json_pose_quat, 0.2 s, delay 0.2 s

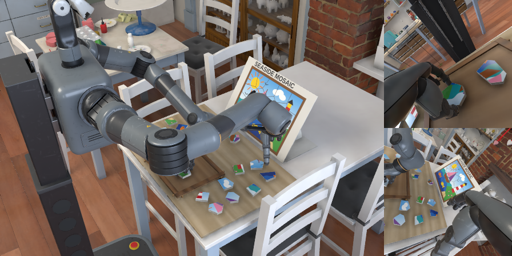R 522 -364 1016, 0 0 -100, 62 78 0, 96, tips 17 -13 122, 29 106 123, 6 107 125, -18 107 121. L 357 -64 769, -2 1 -100, 98 18 -1, 29, tips 16 -15 124, 26 -77 125, 6 -44 66, -13 -41 59. Base. Camera -150 -1223 1903, 35 73 -59, 88 -47 -6
{"right": {"position": [0.522, -0.364, 1.016], "rotation": [0.002, -0.328, -0.945, -0.001], "gripper": 0.096, "thumb": [0.017, -0.013, 0.122], "index": [0.029, 0.106, 0.123], "middle": [0.006, 0.107, 0.125], "ring": [-0.018, 0.107, 0.121]}, "left": {"position": [0.357, -0.064, 0.769], "rotation": [0.009, -0.640, -0.768, 0.002], "gripper": 0.029, "thumb": [0.016, -0.015, 0.124], "index": [0.026, -0.077, 0.125], "middle": [0.006, -0.044, 0.066], "ring": [-0.013, -0.041, 0.059]}, "base": [0.000, 0.000, 0.000]}

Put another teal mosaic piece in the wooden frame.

{"right": {"position": [0.522, -0.363, 1.016]}, "left": {"position": [0.357, -0.064, 0.765], "rotation": [0.005, -0.640, -0.768, 0.000], "gripper": 0.014, "thumb": [0.017, -0.019, 0.124], "index": [0.026, -0.074, 0.125], "ring": [-0.013, -0.042, 0.059]}}
